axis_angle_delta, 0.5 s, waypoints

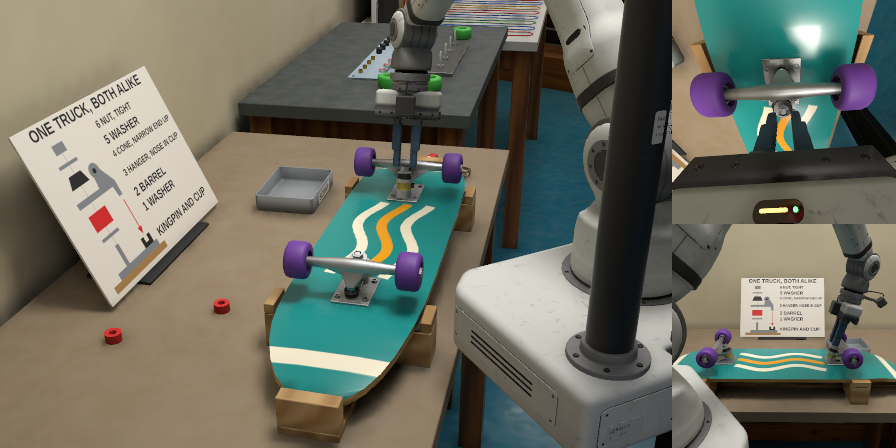R 557 58 965, -19 17 -97, -61 -79 -2, 18. Base. Camera -651 718 1489, 83 -36 -43, -41 -91 -3

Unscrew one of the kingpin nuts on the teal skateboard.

position: 0.6 0.3 -0.1; rotation: -0.19 0.17 -0.97 55.6
base: 0.0 0.0 0.0
